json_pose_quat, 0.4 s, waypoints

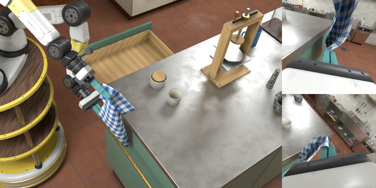R 697 -228 1144, 80 -29 -52, 13 -77 63, 2. L 652 -117 818, 80 -52 -31, -56 -83 -5, 2. Camera 933 -1034 2163, -8 64 -77, 98 19 6
{"right": {"position": [0.697, -0.228, 1.144], "rotation": [0.272, 0.847, 0.206, 0.409], "gripper": 0.002}, "left": {"position": [0.652, -0.117, 0.818], "rotation": [0.152, 0.770, -0.248, 0.567], "gripper": 0.002}}

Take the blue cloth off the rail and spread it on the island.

{"right": {"position": [0.785, -0.299, 1.166], "rotation": [0.317, 0.739, 0.366, 0.469], "gripper": 0.000}, "left": {"position": [0.646, -0.092, 0.969], "rotation": [-0.009, 0.793, -0.336, 0.508], "gripper": 0.000}}
